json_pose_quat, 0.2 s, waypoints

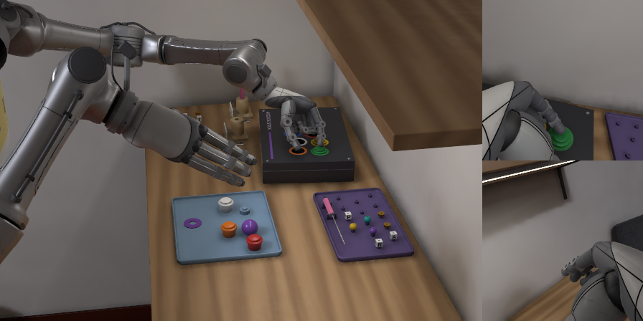R 534 -351 1122, 60 45 -66, 61 -79 2, 104, tips 9 -10 133, 25 112 135, 7 113 135, -11 113 131. L 765 204 846, 18 -62 -76, -92 -39 11, 27, tips 14 -21 134, 16 -81 136, 7 -47 80, -11 -43 71. Base. Camera 488 -1433 1680, 6 88 -47, 100 -9 -2
{"right": {"position": [0.534, -0.351, 1.122], "rotation": [0.126, -0.861, -0.297, -0.393], "gripper": 0.104, "thumb": [0.009, -0.010, 0.133], "index": [0.025, 0.112, 0.135], "middle": [0.007, 0.113, 0.135], "ring": [-0.011, 0.113, 0.131]}, "left": {"position": [0.765, 0.204, 0.846], "rotation": [0.230, 0.792, -0.503, 0.259], "gripper": 0.027, "thumb": [0.014, -0.021, 0.134], "index": [0.016, -0.081, 0.136], "middle": [0.007, -0.047, 0.080], "ring": [-0.011, -0.043, 0.071]}, "base": [0.000, 0.000, 0.000]}

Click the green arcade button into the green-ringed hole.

{"right": {"position": [0.535, -0.350, 1.122]}, "left": {"position": [0.737, 0.186, 0.857], "rotation": [0.238, 0.792, -0.507, 0.243], "gripper": 0.032, "thumb": [0.014, -0.020, 0.134], "index": [0.010, -0.089, 0.135]}}
